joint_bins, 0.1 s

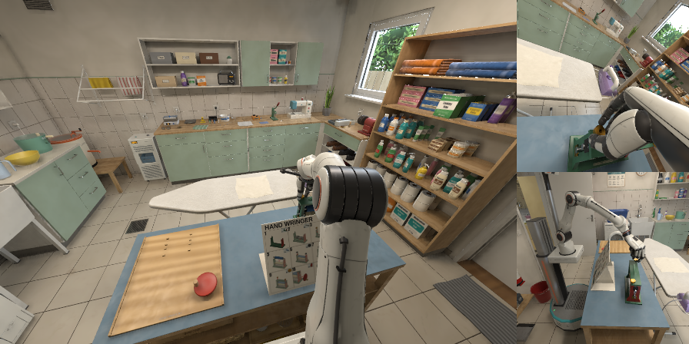R joints 21 23 95 -27 31 21, 703 -255 205, 0 0 -100, 82 -58 0, 22, tips 32 45 177, 26 94 178, 1 83 177, -14 59 88, -31 58 79. Torso joints 587. Base. Camera 30 136 816, 83 -18 -53, -21 -98 0

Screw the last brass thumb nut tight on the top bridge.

128 128 128 128 128 128 54 124 127 128 132 126 128 131 131 128 128 128 128 128 128 128 128 128 128 128
